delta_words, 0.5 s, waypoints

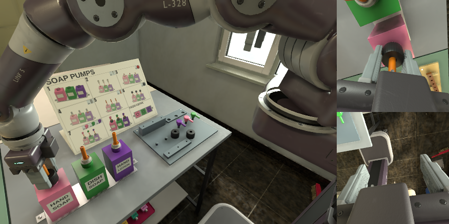R 379 157 782, 0 100 0, 73 -1 68, 94. L -290 391 270, 0 100 -1, 19 -1 -98, 37. Base. Camera 519, 3 55 83, 100 -5 0

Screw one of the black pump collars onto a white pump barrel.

R right 0 L left 1 down 1 away 1 ccw 23 open 15 B500500500
